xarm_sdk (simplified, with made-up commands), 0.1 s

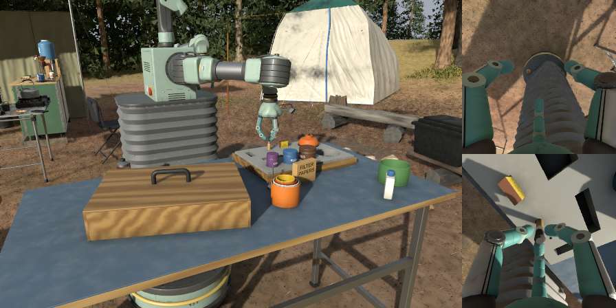R 370 -280 93, 1 -1 -100, -88 -48 0, 20, tips 0 -18 146, 16 9 146, -16 10 146. L 303 386 240, 0 0 -100, 96 -28 0, 85, tips 0 51 147, 44 -26 146, -44 -25 147. Base. Camera -294 -1436 462, 37 87 -32, 92 -39 -2
right.set_servo_cartesian([370.0, -280.0, 92.8, -179.9, -0.5, -61.1])
right.set_gripper_position(122)
right.move_thumb(0.0, -17.6, 145.9)
right.move_index(15.7, 9.3, 145.9)
right.move_middle(-16.0, 9.7, 145.6)
left.set_servo_cartesian([303.4, 385.6, 240.3, -180.0, -0.3, 73.5])
left.set_gripper_position(511)
left.move_thumb(0.0, 50.9, 146.6)
left.move_index(43.9, -25.6, 146.4)
left.move_middle(-43.8, -25.0, 147.0)
base.move(0.0, 0.0, 0.0)

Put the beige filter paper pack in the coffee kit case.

right.set_servo_cartesian([369.8, -279.6, 122.2, -180.0, -0.5, -61.0])
right.set_gripper_position(153)
right.move_thumb(0.0, -20.5, 146.2)
right.move_index(18.0, 10.7, 146.4)
right.move_middle(-18.1, 11.0, 145.9)
left.set_servo_cartesian([303.3, 385.7, 240.3, -180.0, -0.3, 73.5])
left.set_gripper_position(515)
left.move_thumb(0.0, 51.4, 146.6)
left.move_index(44.2, -25.9, 146.4)
left.move_middle(-44.2, -25.1, 147.0)
base.move(0.0, -0.1, 0.0)
